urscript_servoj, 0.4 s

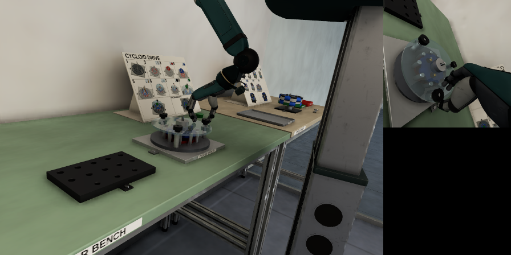R joints 2 88 132 -80 -24, 318 -7 87, 8 -25 -97, 95 30 0, 32, tips 10 21 124, 24 68 125, 6 68 125. Torso joints 980. Base. Camera 16 809 297, 36 -89 -27, -91 -41 12
servoj([0.0266, 1.5417, 2.3065, -1.3954, -0.4245])
rq_move(169)
set_thumb([0.010, 0.021, 0.124])
set_index([0.024, 0.068, 0.125])
set_middle([0.006, 0.068, 0.125])
set_torso([0.980])
set_base([0.000, 0.000, 0.0000])

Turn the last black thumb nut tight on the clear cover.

servoj([-0.0889, 1.5942, 2.3370, -1.4816, -0.4202])
rq_move(181)
set_thumb([0.017, 0.026, 0.124])
set_middle([0.006, 0.069, 0.125])
set_base([0.000, 0.000, -0.0003])
